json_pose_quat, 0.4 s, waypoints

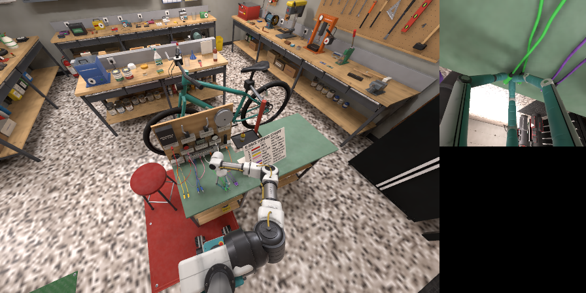R 412 -201 24, -47 -10 -88, 4 -99 10, 5, tips 0 -19 198, 4 1 199, -4 1 200. Base. Camera 12 -29 1167, 57 -17 -80, -30 -95 -1
{"arm": {"position": [0.412, -0.201, 0.024], "rotation": [0.053, 0.969, 0.005, -0.241], "gripper": 0.005, "thumb": [0.000, -0.019, 0.198], "index": [0.004, 0.001, 0.199], "middle": [-0.004, 0.001, 0.200]}, "base": [0.000, 0.000, 0.000]}

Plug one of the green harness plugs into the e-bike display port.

{"arm": {"position": [0.415, -0.226, 0.033], "rotation": [0.071, 0.962, 0.108, -0.239], "gripper": 0.016, "thumb": [0.000, -0.009, 0.195], "index": [-0.015, -0.008, 0.191], "middle": [0.015, -0.009, 0.190]}}
